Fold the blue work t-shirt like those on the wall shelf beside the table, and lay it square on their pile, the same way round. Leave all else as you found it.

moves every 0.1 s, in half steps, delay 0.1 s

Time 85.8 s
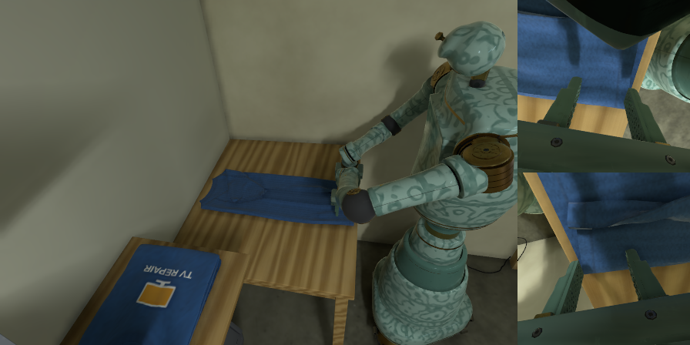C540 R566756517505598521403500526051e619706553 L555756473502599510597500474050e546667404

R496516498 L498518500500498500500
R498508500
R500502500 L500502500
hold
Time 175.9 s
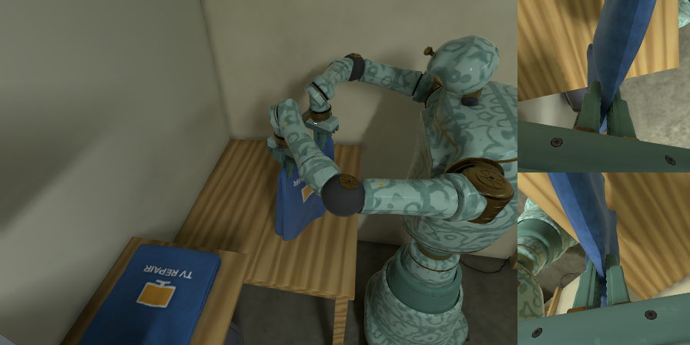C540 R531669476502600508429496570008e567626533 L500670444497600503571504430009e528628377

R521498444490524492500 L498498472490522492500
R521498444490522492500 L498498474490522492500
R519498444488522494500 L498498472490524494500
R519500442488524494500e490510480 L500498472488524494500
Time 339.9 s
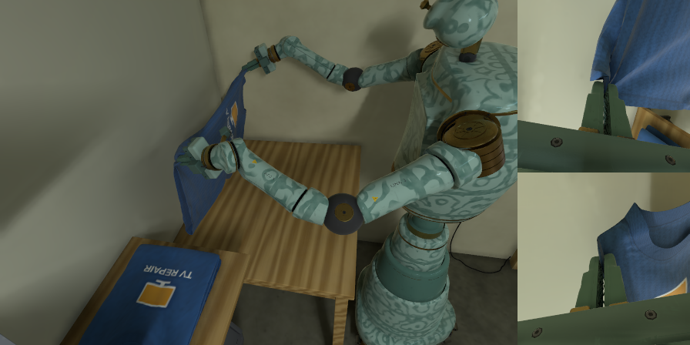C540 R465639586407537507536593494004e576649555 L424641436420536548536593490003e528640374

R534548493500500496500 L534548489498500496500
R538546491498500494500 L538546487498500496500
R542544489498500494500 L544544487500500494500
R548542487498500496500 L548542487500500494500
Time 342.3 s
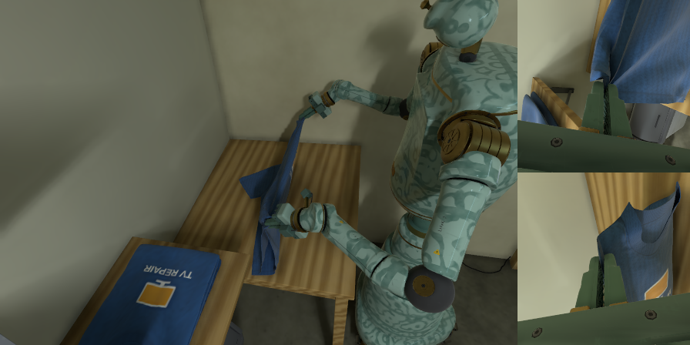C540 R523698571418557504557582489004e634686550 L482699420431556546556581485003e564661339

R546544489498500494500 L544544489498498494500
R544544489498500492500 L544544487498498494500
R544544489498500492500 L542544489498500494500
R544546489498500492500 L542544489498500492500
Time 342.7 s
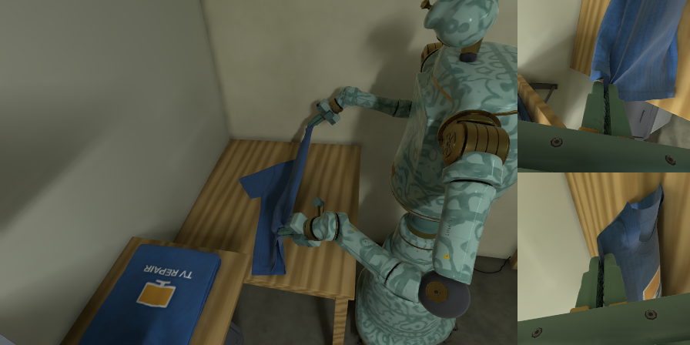C540 R532707569421561503561579487004e643687546 L492708418433560545560578484003e571663337

R544544489498500492500 L542544487498500492500
R544544489498500494500 L542544487498500494500
R544544489498500494500 L542544487498500494500
R542542491498502494500 L542542489498500492500
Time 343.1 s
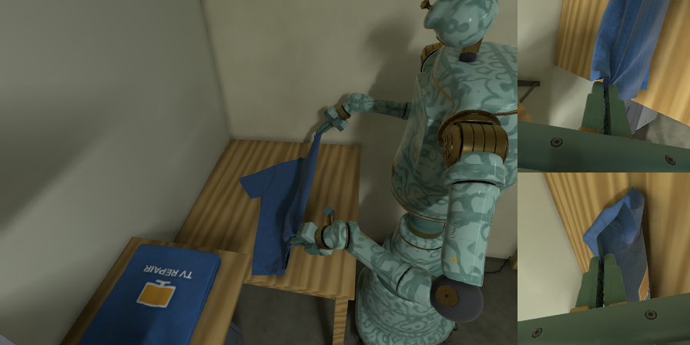C540 R541717566424565502564575486004e651687543 L501718415437564544564575483003e576664335

R542542491498500492500 L542542489496500492500
R542542489498500492500 L540544489496500494500
R542542489498500492500 L540544489498500494500
R540540489498500492500 L540540489498500492500
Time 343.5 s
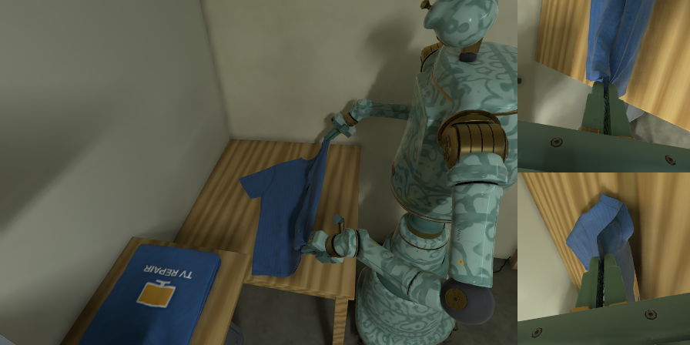C540 R551727564428569501568571485004e660686539 L510728413441568543568571482003e583666334

R540540491498500492500 L540540489498500492500
R540540491498500494500 L538540491498498494500
R540540491498500494500 L538540491498498494500
R540540489498500492500e518498482 L538540489498500492500
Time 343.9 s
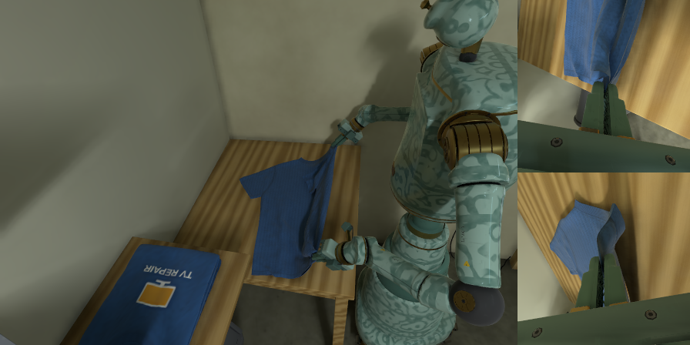C540 R559735562431572500572568484004e664685537 L518736411443571542571568481003e586667334

R538538491498500492500 L538538489498500492500
R538538491498500494500 L538538489496500494500
R536536491498500494500 L538536491496500494500
R538536491498500492500 L536534491498500494500
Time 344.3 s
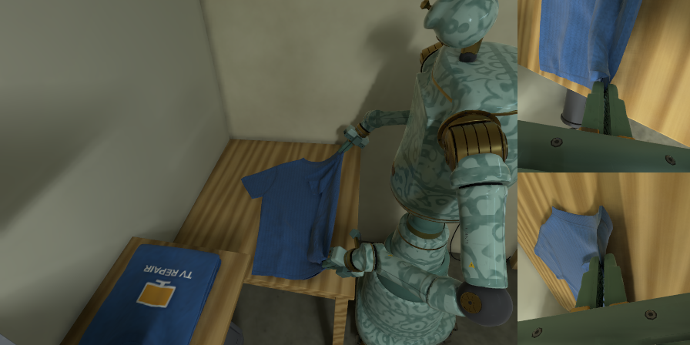C540 R566743559435576499575564484004e668684534 L526744408447575541574564480003e590668334

R538532491498500492500 L536534489498500494500
R538532491498500494500 L536534489498500494500
R536532491498500494500 L536532491498500492500
R536530491498500494500 L534530491498500494500
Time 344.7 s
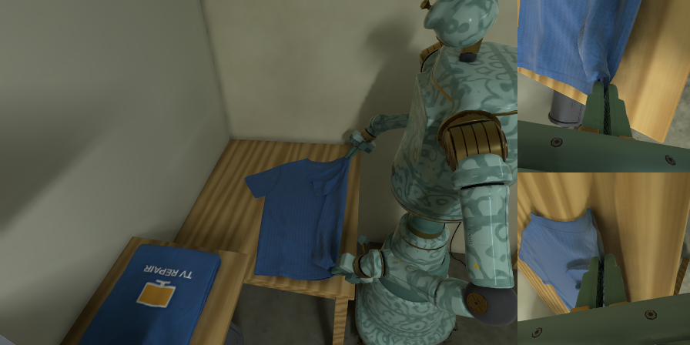C540 R574750557438579498578560483004e671682532 L534751406451577540577560479003e594669335

R536528493500500492500 L534528491498500494500
R534526493500500494500 L534526491498500494500
R520516494 L522516494
L508506498
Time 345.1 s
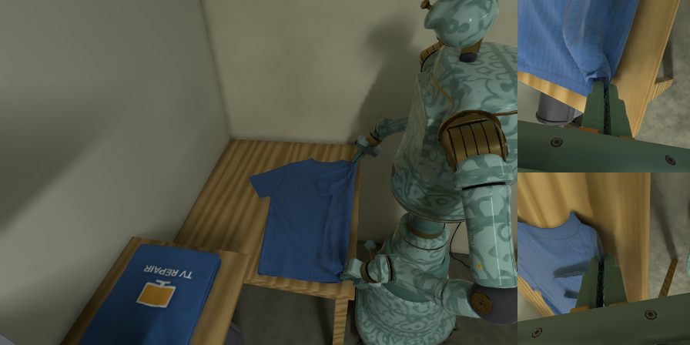C540 R581756555442581498580557482004e674681530 L541757404454580539580556478003e598670335

hold
R500500502500500498500
hold
hold
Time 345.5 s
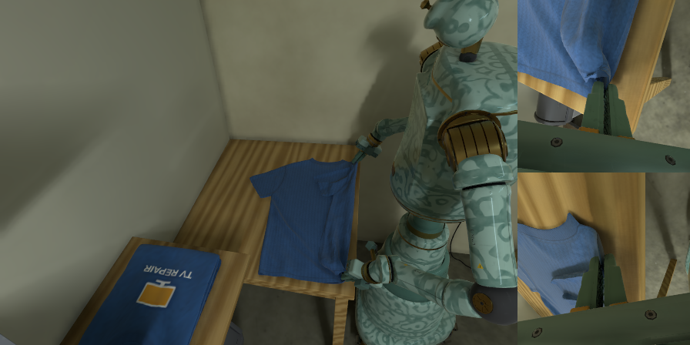C540 R581757555442582498581557482004e674681530 L541757404454580539580556478003e598670335

hold
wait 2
R500498500500500500506 L500500500500500498506
hold
hold
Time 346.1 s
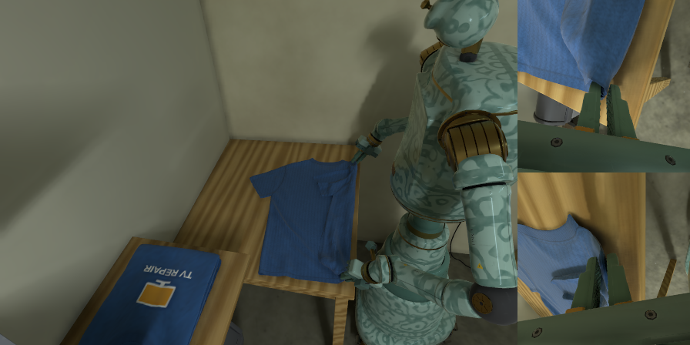C540 R581756556442582498581557482010e674681530 L541757405455580539580556478009e597670335

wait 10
R502500500
hold
hold
R500500500
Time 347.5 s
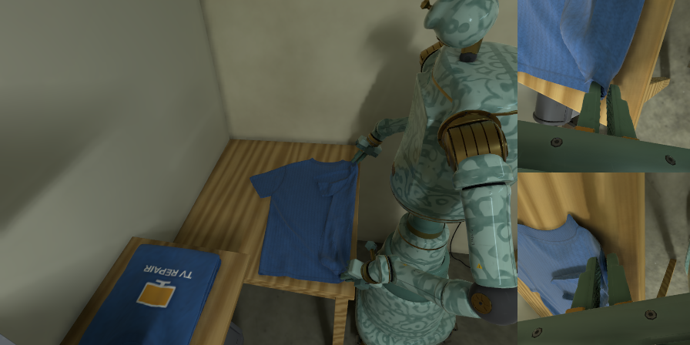C540 R582757556442582498581556482010e674681530 L541757405455580539580556478009e597670335

hold
hold
hold
hold
hold
hold
hold
hold
hold
hold
hold
hold
hold
hold
hold
hold
hold
hold
hold
hold
hold
hold
hold
hold
hold
hold
hold
hold
hold
hold
hold
hold
hold
R500500500500500500509 L500500500500500500510
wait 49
R500498500500500500509 L500498500500500500509
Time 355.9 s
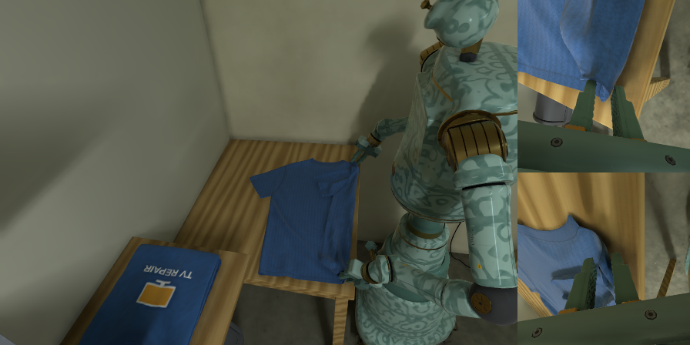C540 R582757555442582498581556482019e674681530 L541757405455580539580556478019e597670335

hold
hold
hold
R506500498 L506500498
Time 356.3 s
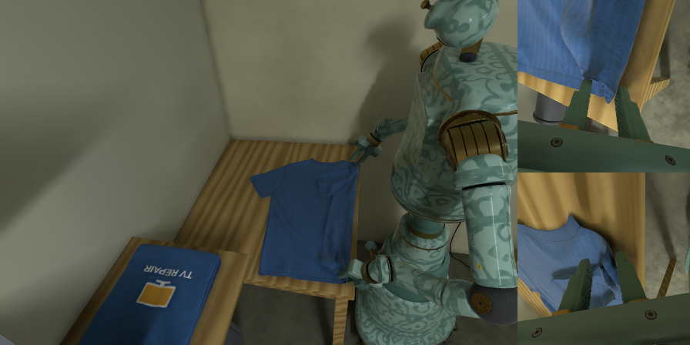C540 R581756555442582498581556482028e674681530 L541757405455580539580556478028e597670335

R514500496 L514500496
R520498494 L520498494
R522498494 L524498494
R522498494 L524498494
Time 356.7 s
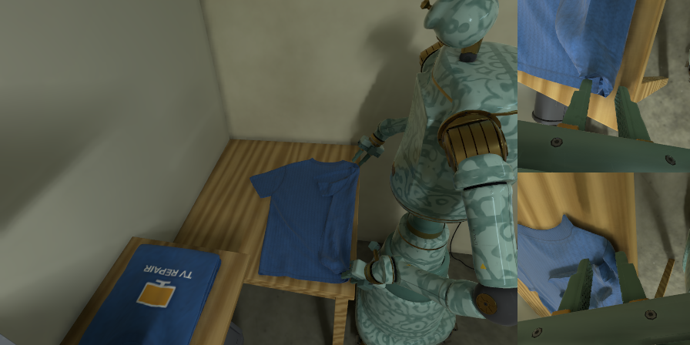C540 R585756555442582498581556482028e676680530 L544757404455580539580556478028e599669334

R524498492 L522498494
R522498492 L522498494
R522498494 L522498494
R516482494502496500506 L518494494498498500500
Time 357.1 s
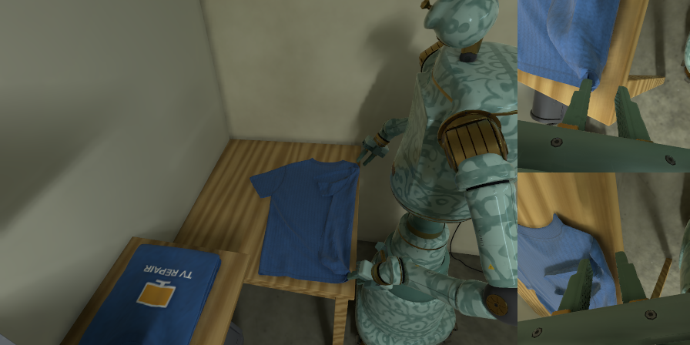C540 R589756553442582498581557482028e680677529 L549757402455580539580556478028e603668333

R504456492506488498500 L510484496
R494438490510482496512 L502474498496498498503
R490436492512480494500 L498472498494498496500
R488446492512480496500 L498470498494498496500
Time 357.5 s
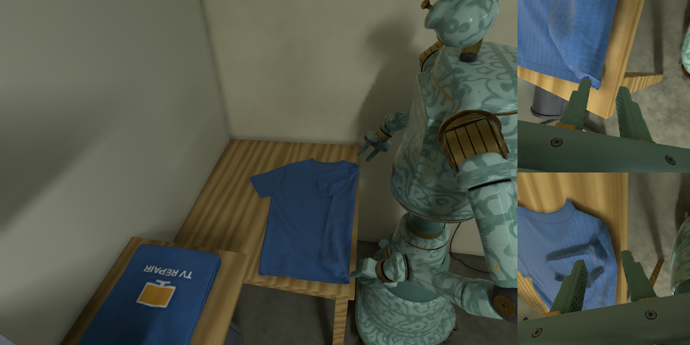C540 R590746552444583497583556493040e684674530 L550753402455582537581554478031e605666332

R484456492514480500500 L500470498496496498500
R482462492516478500500 L502470498494496498500
R480464492516478500500 L500472498494498496500
R476464494516478502500 L498472500494498496503
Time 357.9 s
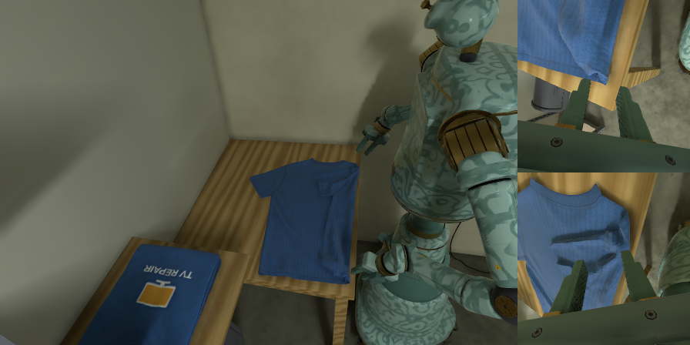C540 R587737550445584498583554512040e685671533 L550747401456584532583552478031e604663330

R472466494516476502500 L498472500496498498500
R470468494516476500500 L498472500496498498500
R468470495516478500500 L496474500496498496500
R466472495516476502500e478508522 L492474502496498496500
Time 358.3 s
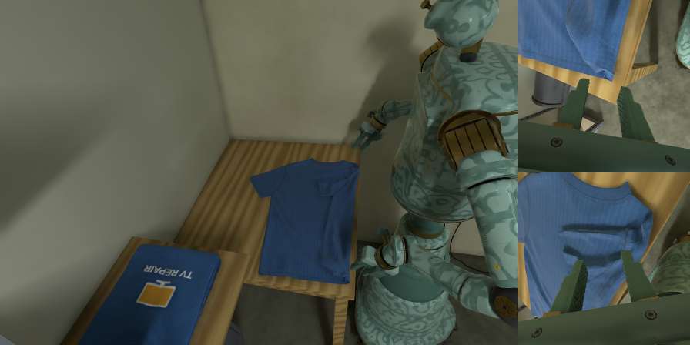C540 R581730549445584499579552532040e683671538 L550741401458586529584549477034e602661328

R462472495516476502500e474510526 L490474504
R460474495518476500500 L488472504496500498500
R460476497518476500500 L484474504496500496500
R458476499518474502500 L480474504496498496500
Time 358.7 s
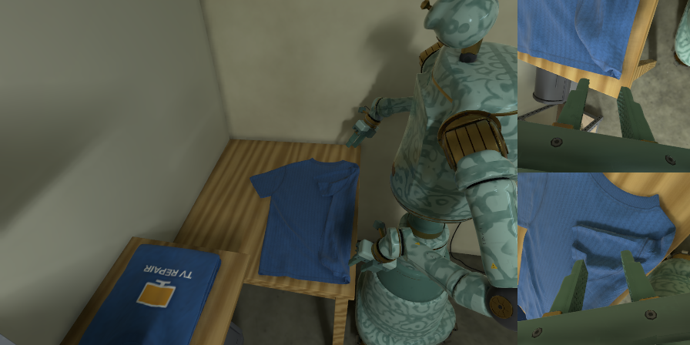C540 R573725548445583500571547552040e677673544 L548735402460588526585546477034e598659327

R458476497518474502500 L480474506
R456476497518474502500 L478474508496498498500
R458478499518474500500 L474474508496500496500
R458478499518474500500 L472474508496500496500
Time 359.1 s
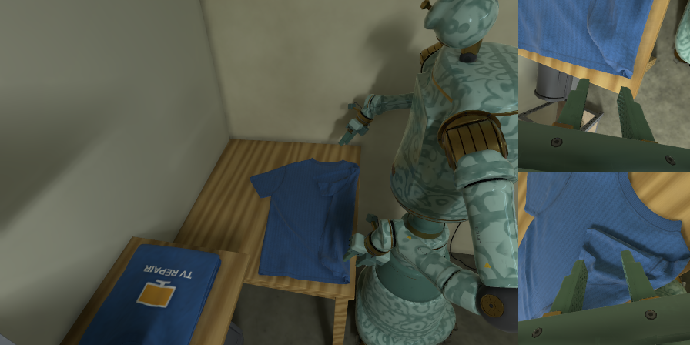C540 R564720547444583500559540570040e669674551 L543730403461589523587544477034e594660327

R456478499518474500500 L468474507496498498500
R458476499520474500500 L468476507496498498500
R460476499520474500500 L468476509496500496500
R460476499518472500500 L466476509498500496500
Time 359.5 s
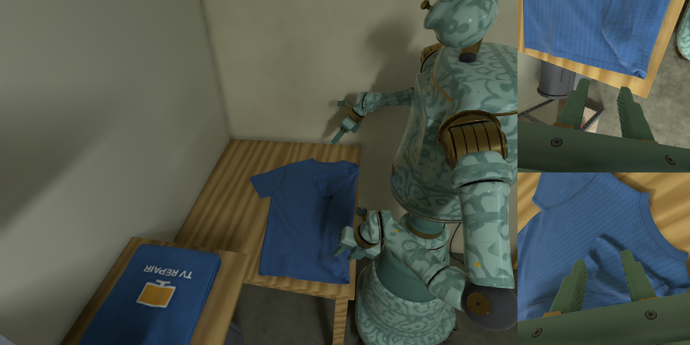C540 R554714547443582502542527587040e657674560 L536724405464591520588540476034e587662330

R458476501518472498500 L464476509498498496500
R458476501520474498500 L464476509496498498500
R458476501520474498500 L466476509496498498500
R458476501520474498500 L466476509496500498500e474516522
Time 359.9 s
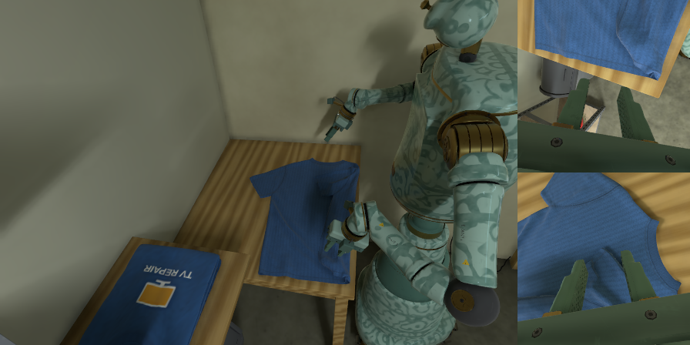C540 R546710547444583503526515595040e649673564 L529720407466592518589538476034e582664333

R458478503520474498500 L466478507496500496500
R458478503520474498500 L466478509496498496500
R456480503520474498500 L468478509496498498500
R456480501520472498500 L470478508496498498500
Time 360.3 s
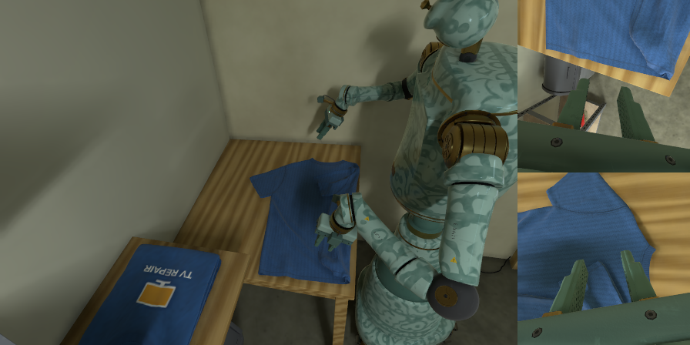C540 R536705548445583505505498600040e635672567 L521714409468594515591535476034e574667338

R458480503520474498500 L472480508498500496500
R460480503518474498500 L472480508498500496500
R458482503518474498500 L472480510498500498500
R458484503520474498500 L472480510498500498500
